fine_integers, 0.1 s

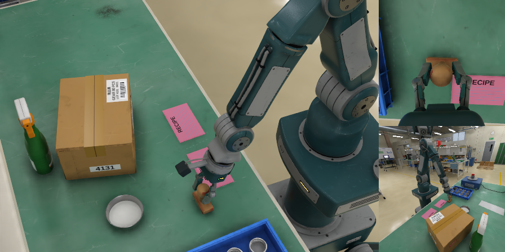R 408 53 50, 37 5 -93, 14 -99 0, 36. Camera 658 623 1038, -23 -60 -77, -94 35 0
40782,5275,5030,-30502,-2179,-5876,3581

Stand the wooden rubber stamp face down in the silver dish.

40849,5262,5056,-30498,-2205,-5884,1944
